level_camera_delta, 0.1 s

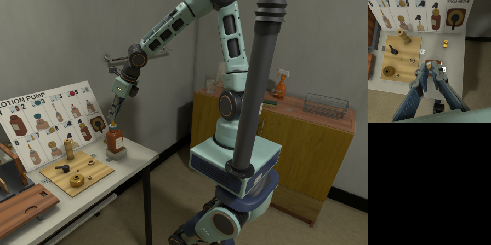R -280 410 860, -43 90 11, 26 0 97, 11. Camera 622, 2 45 89, 100 -4 0

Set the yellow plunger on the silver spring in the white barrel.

R500507500500500500497
